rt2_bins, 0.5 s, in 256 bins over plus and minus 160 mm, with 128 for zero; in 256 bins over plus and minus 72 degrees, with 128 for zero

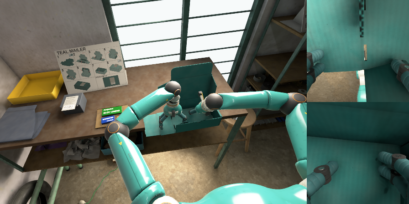R 603 -45 842, 52 2 -85, 17 -98 7, 59, tips 0 -38 145, 12 38 146, -12 38 146. L 523 120 850, -12 1 -99, -9 -100 0, 100, tips 0 59 146, 12 -58 146, -12 -58 147. Base. Camera 31 228 1562, 69 -3 -72, -11 -99 -7

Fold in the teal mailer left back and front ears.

0 128 128 128 128 128 128 117 128 128 128 128 128 128 128 129 129 125 126 129 128 128 128 53 128 127 128 128 128 128 128 128 128 128 128 128
